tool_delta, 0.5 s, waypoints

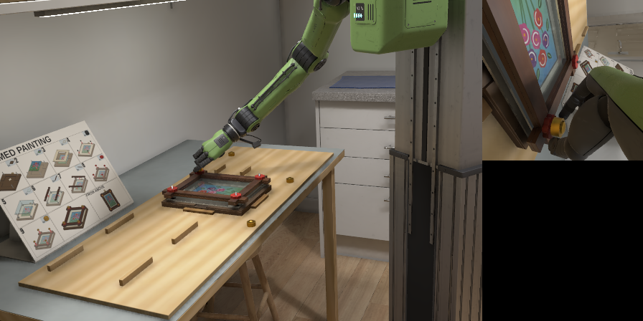R -177 570 1768, -67 66 33, -44 0 -90, 15, tips 15 26 124, 15 68 125, 7 43 73, -10 40 66. Base. Camera 648, -2 30 95, 100 7 0

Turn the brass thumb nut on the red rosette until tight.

R500500498494494495495t501504500i500495500m500500500r500500500 B500500500
